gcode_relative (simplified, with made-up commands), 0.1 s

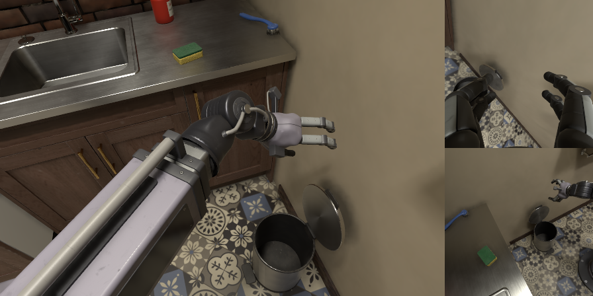R 596 349 957, 77 6 -64, 57 -53 63, 85, tips 18 -51 147, 18 50 147, -18 50 147, -18 -51 147. Camera 324 18 1410, 13 64 -76, 96 -29 -7

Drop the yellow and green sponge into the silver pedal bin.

G91 G1 X3.8 Y16.3 Z2.9 A1.1 B-1.2 C-0.5 S91.2
M100 (thumb) 0.1 -3.8 0.0
M100 (index) 0.0 2.0 0.0
M100 (middle) 0.0 2.0 0.0
M100 (ring) 0.0 -3.3 -0.4
